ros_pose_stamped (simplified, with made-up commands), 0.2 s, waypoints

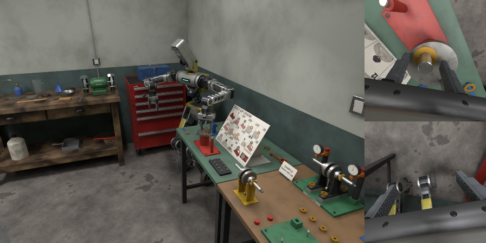R 362 -178 99, 0 0 -100, 0 -100 0, 110. L 420 553 138, 0 0 -100, 37 -93 -1, 57. Base. Camera 1558 1619 850, -60 -70 -39, -75 66 -2
right_pose: {position: {x: 0.3620, y: -0.1782, z: 0.0992}, orientation: {x: -1.000, y: 0.001, z: 0.000, w: 0.001}}
right_gripper: {position: 0.1100}
left_pose: {position: {x: 0.4197, y: 0.5534, z: 0.1381}, orientation: {x: -0.982, y: -0.188, z: 0.002, w: 0.002}}
left_gripper: {position: 0.0572}
base: {forward: 0.0000, left: 0.0000, turn_left: 0.000}

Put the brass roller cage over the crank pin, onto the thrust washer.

right_pose: {position: {x: 0.3618, y: -0.1780, z: 0.0993}, orientation: {x: -1.000, y: 0.001, z: -0.001, w: 0.002}}
left_pose: {position: {x: 0.4186, y: 0.5554, z: 0.1751}, orientation: {x: -0.981, y: -0.193, z: 0.002, w: 0.002}}
